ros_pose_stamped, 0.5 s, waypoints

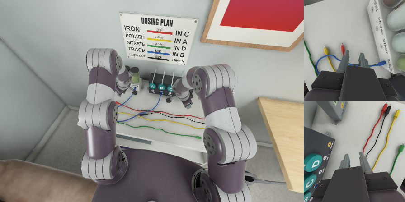R 501 -119 95, 22 -36 -91, -87 -50 -1, 32. L 513 336 82, 16 33 -93, 89 -46 -1, 32. Base. Camera 15 16 756, 57 12 -81, 20 -98 0
right_pose: {position: {x: 0.5015, y: -0.1191, z: 0.0946}, orientation: {x: 0.844, y: -0.490, z: 0.191, w: 0.105}}
right_gripper: {position: 0.0320}
left_pose: {position: {x: 0.5129, y: 0.3362, z: 0.0818}, orientation: {x: -0.839, y: -0.510, z: -0.160, w: 0.102}}
left_gripper: {position: 0.0315}
base: {forward: 0.0000, left: 0.0000, turn_left: 0.000}

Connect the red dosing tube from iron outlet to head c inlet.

right_pose: {position: {x: 0.4736, y: -0.1882, z: 0.0993}, orientation: {x: 0.743, y: -0.633, z: 0.168, w: 0.140}}
left_pose: {position: {x: 0.4820, y: 0.3574, z: 0.0654}, orientation: {x: -0.728, y: -0.657, z: -0.140, w: 0.134}}
base: {forward: 0.0001, left: 0.0000, turn_left: 0.000}
